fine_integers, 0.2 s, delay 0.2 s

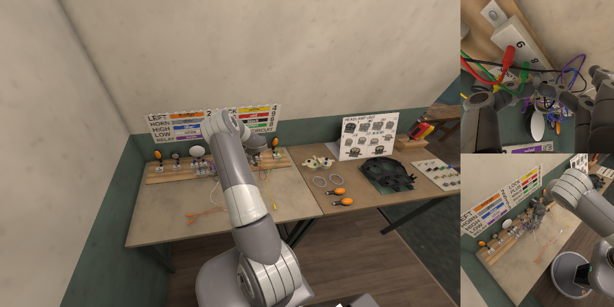R 661 -185 64, 40 34 -85, -66 75 -2, 4, tips 0 -17 159, 30 95 176, 0 11 161, -30 94 176. Base. Camera 14 123 889, 64 -29 -71, -41 -91 0
66122,-18514,6403,-9317,24392,2433,412,0,-1653,15895,3034,9493,17631,0,1088,16103,-3034,9408,17615,0,0,0

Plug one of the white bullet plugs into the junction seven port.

66086,-18496,5952,-9308,24397,2427,0,0,-452,15188,3034,9480,17640,0,-609,15005,-3034,9421,17605,0,0,-4
